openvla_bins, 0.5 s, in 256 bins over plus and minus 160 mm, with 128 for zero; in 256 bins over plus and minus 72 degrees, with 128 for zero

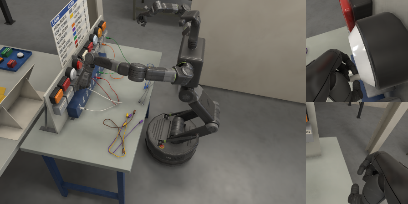R -105 -624 1961, -34 78 52, -63 -60 50, 12, tips 17 28 106, 17 66 108, 6 44 74, -10 40 66, -21 39 59. L -479 -99 1563, -43 43 79, 12 -85 52, 5, tips 14 -33 106, 18 -61 109, 6 -45 63, -10 -43 55, -22 -42 50. Base. Camera 1299, 8 -68 -73

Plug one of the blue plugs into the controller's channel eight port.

129 128 128 128 128 128 32 128 128 128 128 128 128 128 128 128 128 128 128 128 128 128 178 124 111 127 125 124 32 130 131 128 127 124 127 128 130 136 128 130 134 129 130 133 128 128 128
